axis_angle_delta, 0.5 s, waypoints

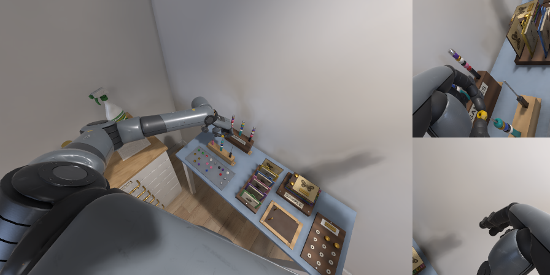R 421 -436 1375, 0 0 -100, 100 0 0, 96, tips 17 -13 122, 29 106 123, 6 107 125, -18 107 121. L 576 120 978, 0 0 -100, -50 87 0, 2, tips 17 -32 107, 25 -58 109, 6 -44 68, -13 -41 60. Base. Head 22 53. Camera 119 28 1572, 56 23 -80, 37 -93 0

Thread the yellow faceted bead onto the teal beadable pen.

right position: 0.0 0.0 0.0
left position: 0.0 -0.3 -1.8; rotation: -0.49 -0.39 -0.78 0.1; gripper: 0.0; thumb: 0.1 -0.2 -0.1; index: 0.0 0.2 -0.1; middle: 0.0 0.0 0.0; ring: 0.0 0.0 0.0
